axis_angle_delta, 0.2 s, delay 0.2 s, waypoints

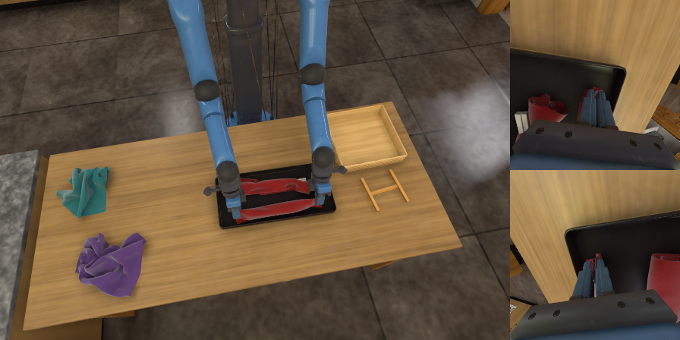R 671 -174 35, 36 0 -93, -93 2 -36, 10. L 679 155 33, 36 0 -93, 93 -3 36, 6. Base. Camera 1028 -145 1121, -44 6 -90, 18 98 -2

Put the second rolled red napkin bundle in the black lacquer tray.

right position: -0.6 0.0 -0.5; rotation: 0.04 1.00 0.00 3.6; gripper: 0.9
left position: -0.6 0.0 -0.4; rotation: -0.07 1.00 0.00 4.1; gripper: 0.5
base: 0.0 0.0 0.0
